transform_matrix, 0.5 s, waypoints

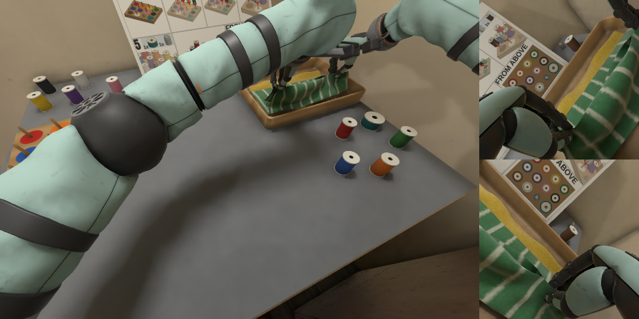R 779 -258 60, 7 2 -100, 94 34 7, 0, tips 14 37 103, 18 49 106, 5 48 105. L 713 -98 66, 7 2 -100, -98 -17 -7, 0, tips 13 -37 102, 19 -47 105, 3 -47 104. Base. Head 0 28. Camera 305 -2 314, 60 0 -80, 0 -100 0
right matrix: -0.339 0.938 0.071 0.779 0.941 0.339 0.016 -0.258 -0.009 0.072 -0.997 0.060; gripper: 0.000; thumb: 0.014 0.037 0.103; index: 0.018 0.049 0.106; middle: 0.005 0.048 0.105
left matrix: 0.170 -0.983 0.071 0.713 -0.985 -0.169 0.019 -0.098 -0.006 -0.073 -0.997 0.066; gripper: 0.000; thumb: 0.013 -0.037 0.102; index: 0.019 -0.047 0.105; middle: 0.003 -0.047 0.104
base: 0.000 0.000 0.000
head: 0.000 0.489

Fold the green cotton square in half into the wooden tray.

right matrix: -0.339 0.938 0.069 0.764 0.941 0.339 0.017 -0.264 -0.007 0.071 -0.997 0.038; thumb: 0.019 0.068 0.083; index: 0.016 0.021 0.090; middle: 0.004 0.036 0.099
left matrix: 0.170 -0.983 0.066 0.696 -0.985 -0.170 0.015 -0.105 -0.003 -0.067 -0.998 0.039; thumb: 0.018 -0.067 0.082; index: 0.016 -0.022 0.091; middle: 0.004 -0.038 0.099
